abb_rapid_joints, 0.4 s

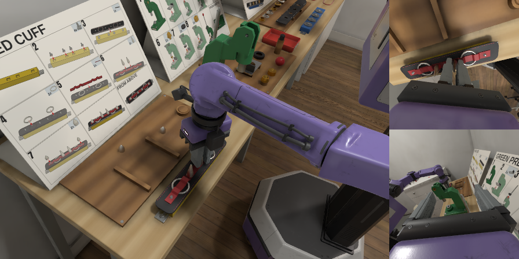R joints 126 39 35 88 61 -73 96, 563 -84 276, 2 100 -7, 98 -3 -22, 94. L joints 140 89 32 111 57 99 -43, 421 441 49, 0 0 -100, -56 -83 0, 14. Torso joints 687. Camera 303 857 574, 23 -67 -71, -91 -41 10
T_ROB_R: MoveAbsJ [125.8,39.0,35.4,87.9,61.3,-72.9,95.9], vmax, fine, tool0;
T_ROB_R: g_MoveTo 94.0;
T_ROB_L: MoveAbsJ [139.8,89.1,32.5,111.0,57.3,99.5,-43.0], vmax, fine, tool0;
T_ROB_L: g_MoveTo 14.0;
Set_torso [687.1];

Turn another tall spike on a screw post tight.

T_ROB_L: MoveAbsJ [139.8,89.1,32.5,110.9,57.3,99.4,-40.2], vmax, fine, tool0;
T_ROB_L: g_MoveTo 0.0;
